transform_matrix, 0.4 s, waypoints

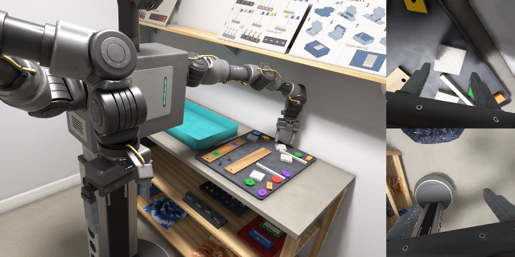R 421 -260 349, 0 0 -100, 13 -99 0, 110. L 245 843 59, 0 0 -100, 81 59 0, 69. Base. Camera 783 -470 733, -61 66 -44, 70 71 9
right matrix: 0.991 0.131 0.004 0.421 0.131 -0.991 0.000 -0.260 0.004 0.000 -1.000 0.349; gripper: 0.110
left matrix: -0.591 0.806 -0.001 0.245 0.806 0.591 -0.001 0.843 0.000 -0.001 -1.000 0.059; gripper: 0.069
base: 0.000 0.000 0.000

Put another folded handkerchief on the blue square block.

left matrix: -0.599 0.801 -0.002 0.237 0.801 0.599 0.001 0.846 0.002 -0.001 -1.000 0.046
